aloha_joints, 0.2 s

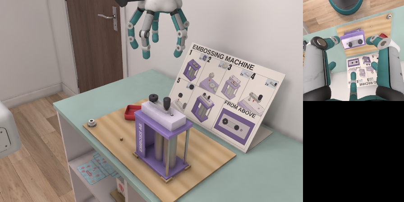R joints 5 16 106 0 58 -23, 556 -43 416, 0 0 -100, 95 30 0, 110, tips 0 -65 147, 59 -19 147, 37 50 147, -36 50 147, -59 -19 147. Torso joints 858. Base. Camera 74 -512 653, 60 61 -52, 72 -69 1
[0.086, 0.280, 1.859, -0.004, 1.004, -0.393, 0.70, 0.000, -0.065, 0.147, 0.059, -0.019, 0.147, 0.037, 0.050, 0.147, -0.036, 0.050, 0.147, -0.059, -0.019, 0.147, 0.858, 0.000, 0.000, 0.000]

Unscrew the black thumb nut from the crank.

[0.060, 0.319, 1.855, -0.003, 0.972, 0.052, 0.59, 0.000, -0.058, 0.147, 0.042, -0.013, 0.145, 0.027, 0.036, 0.145, -0.026, 0.036, 0.145, -0.042, -0.013, 0.145, 0.858, 0.000, 0.000, 0.000]
